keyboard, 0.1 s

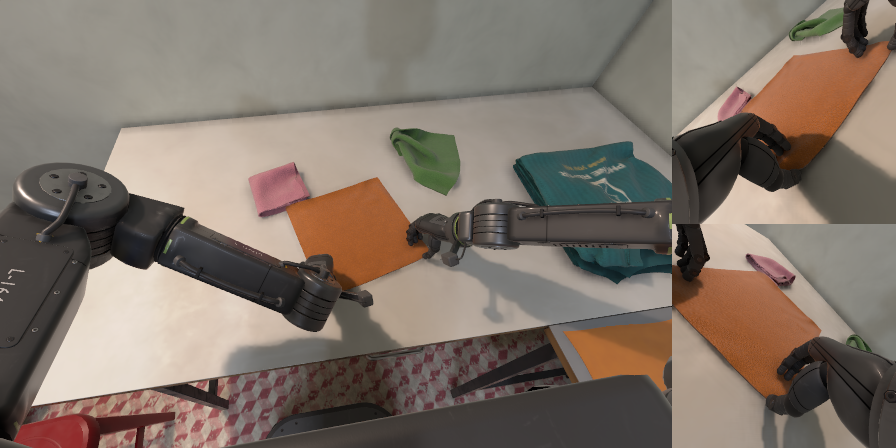R 183 583 352, -7 100 -4, -55 0 83, 29, tips 13 18 105, 18 59 105, 4 59 105, -11 60 102, -23 62 92. L -16 584 266, 9 100 1, 9 1 -100, 27, tips 13 -20 105, 18 -60 106, 3 -61 105, -10 -59 102, -23 -59 91. Base. Head -9 54. Camera 1397, 0 81 58, 100 0 0

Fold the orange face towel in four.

R> x8 thumb 0 2 0 index 0 -2 0 middle 0 -2 0 ring 0 -2 0 little 0 -1 0 L> x9 thumb 0 -2 0 index 0 1 0 middle 0 2 1 ring 0 2 0 little 0 3 0
